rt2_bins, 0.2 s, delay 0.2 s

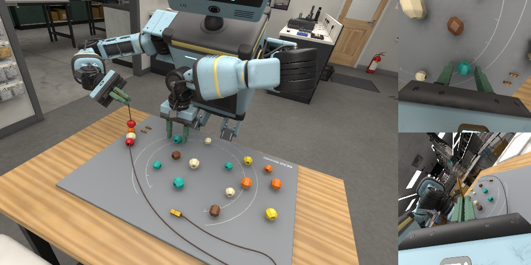R 492 -119 161, 29 96 1, 74 -22 -64, 4. L 410 23 28, 0 0 -100, 7 -100 0, 48. Base. Camera 961 307 475, -78 -29 -56, -42 90 11

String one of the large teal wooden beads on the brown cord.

0 128 128 128 128 128 128 255 128 128 127 128 128 128 231 128 128 128
